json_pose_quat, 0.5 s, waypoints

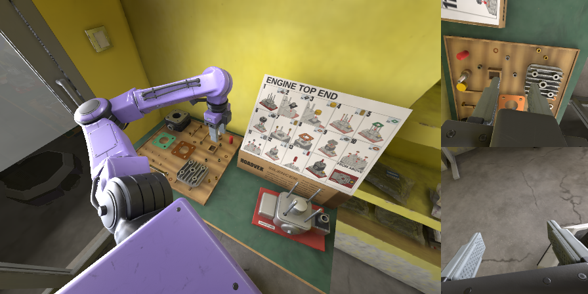R -101 -287 486, -82 0 -57, 0 100 0, 94. L 394 388 1040, 0 -2 -100, -97 -26 0, 44. Base. Head 48 50. Camera 101 57 1489, 43 47 -77, 74 -68 0
{"right": {"position": [-0.101, -0.287, 0.486], "rotation": [0.463, 0.001, -0.886, 0.000], "gripper": 0.094}, "left": {"position": [0.394, 0.388, 1.040], "rotation": [0.007, 0.793, -0.609, 0.007], "gripper": 0.044}, "base": [0.000, 0.000, 0.000], "head": [0.829, 0.872]}

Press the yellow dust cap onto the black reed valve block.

{"left": {"position": [0.492, 0.546, 0.922], "rotation": [0.002, 0.813, -0.582, 0.001]}}
